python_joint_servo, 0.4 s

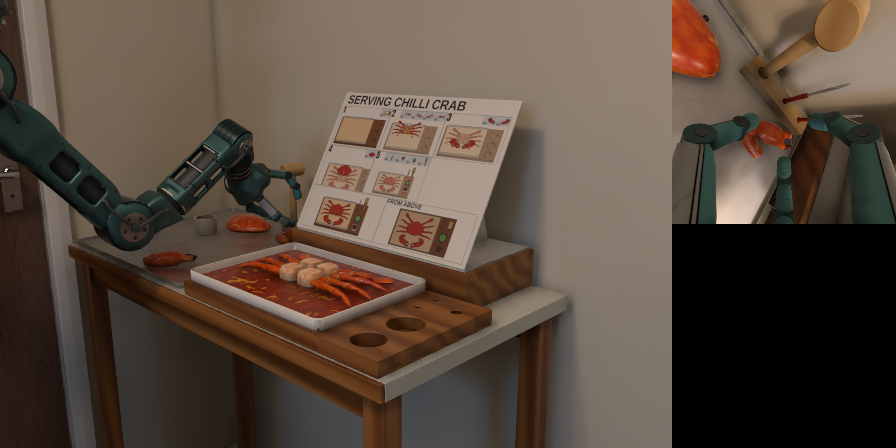R joints 10 33 93 33 -97 60, 683 -52 80, 74 -17 -65, 12 -92 38, 67, tips 0 -42 153, 36 21 152, -36 21 152. Torso joints 611. Base. Camera -384 -1147 434, 72 64 -25, 66 -75 -2
arm.servo_j([0.175, 0.577, 1.631, 0.571, -1.686, 1.051])
arm.gripper.move(0.067)
arm.move_thumb(0.000, -0.042, 0.153)
arm.move_index(0.036, 0.021, 0.152)
arm.move_middle(-0.036, 0.021, 0.152)
torso.move(0.611)
base.move(0.000, 0.000, 0.000)

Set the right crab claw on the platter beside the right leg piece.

arm.servo_j([0.178, 0.566, 1.623, 0.576, -1.669, 1.037])
